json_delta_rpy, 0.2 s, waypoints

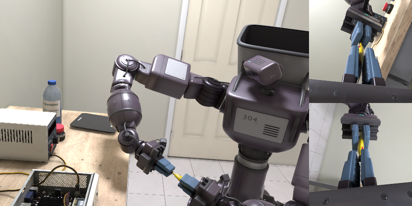R 615 -223 998, 16 96 -24, -8 26 96, 6. L 623 -162 983, -13 -96 25, -17 -23 -96, 10. Camera 1403 36 1516, -87 -37 -34, -42 90 10

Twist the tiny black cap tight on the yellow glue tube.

{"right": {"position": {"x": 0.8, "y": -0.3, "z": -0.8}, "rotation": {"roll": 2.9, "pitch": 27.1, "yaw": -5.9}}, "left": {"position": {"x": 1.5, "y": -0.6, "z": -0.7}, "rotation": {"roll": 0.0, "pitch": 0.1, "yaw": 0.1}, "grip": 0.10}}
